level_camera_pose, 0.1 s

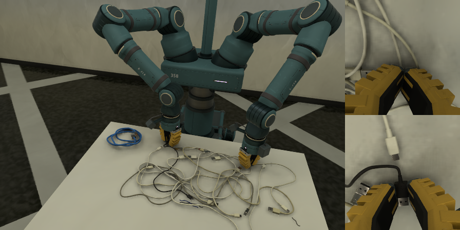R 10 595 763, 0 100 0, -68 0 73, 13. L 286 599 652, 0 100 0, 86 0 52, 0. Camera 611, 2 53 85, 100 -3 0
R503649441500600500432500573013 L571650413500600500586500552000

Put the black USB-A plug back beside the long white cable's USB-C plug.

R503649440500600500432500573011 L572649413500600500586500551000
